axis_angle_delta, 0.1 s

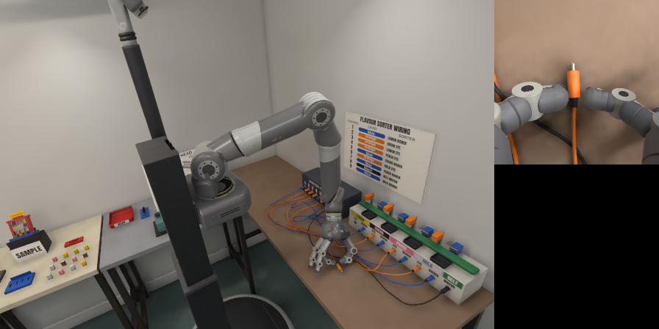R 414 -246 15, -31 -46 -83, -92 36 15, 13, tips 0 -20 158, 30 94 176, 0 16 160, -30 100 174. Base. Camera -148 -779 882, 36 82 -45, 88 -46 -14

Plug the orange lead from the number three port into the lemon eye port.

position: 0.1 -0.1 -0.3; rotation: -0.93 0.36 -0.05 9.6; thumb: 0.0 0.0 0.0; index: 0.0 0.0 0.0; middle: 0.0 0.0 0.0; ring: 0.0 -0.5 0.2
base: 0.0 0.0 0.0
